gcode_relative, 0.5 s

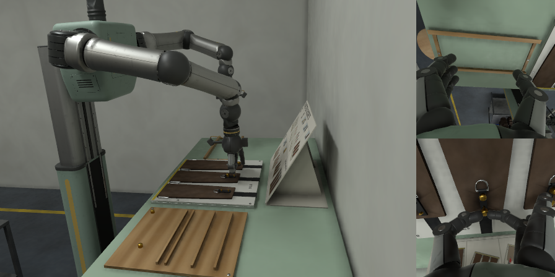R 538 -15 35, 1 3 -100, 2 100 3, 6, tips 0 -14 129, 23 94 137, 0 10 131, -23 87 141. L 456 391 145, 0 -1 -100, -1 -100 1, 105, tips 0 62 145, 23 -60 147, 0 -61 146, -23 -61 146. Base. Camera 718 -1165 505, -22 94 -28, 98 21 -6

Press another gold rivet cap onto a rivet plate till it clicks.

T1 G91 G1 X-0.2 Y-1.1 Z-7.2 A-0.5 B0.3 C0.0 S0.0
T2 G91 G1 X0.0 Y0.3 Z-0.1 A0.0 B0.0 C0.0 S105.5
